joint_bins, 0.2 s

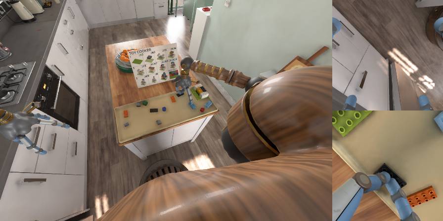R joints 70 69 -98 103 -112 87 118, 624 -414 32, 0 1 -100, -11 99 1, 0, tips 0 -7 179, 141 0 162, 0 8 179, -138 0 164. L joints 75 106 -112 110 99 -64 119, 579 503 163, 0 0 -100, 0 -100 0, 195, tips 0 110 179, 110 0 179, 0 -110 179, -110 0 179. Torso joints 435. Camera 99 -28 765, 48 -22 -85, -42 -91 0

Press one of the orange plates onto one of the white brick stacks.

132 127 125 137 126 129 133 0 128 128 128 128 128 128 128 128 128 128 128 128 128 128 128 128 128 128 128 255 128 128 128 128 128 128 128 128 128 128 128 128 128
